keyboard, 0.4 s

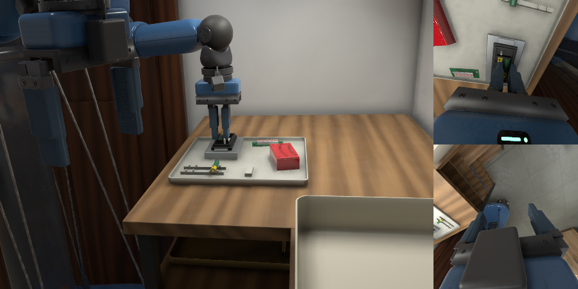R -132 121 410, 0 100 0, -51 0 -86, 94. L -7 282 919, 0 100 0, -98 0 18, 15. Base. Camera 331, -2 32 95, 100 6 0

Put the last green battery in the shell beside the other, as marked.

L> r16 s1
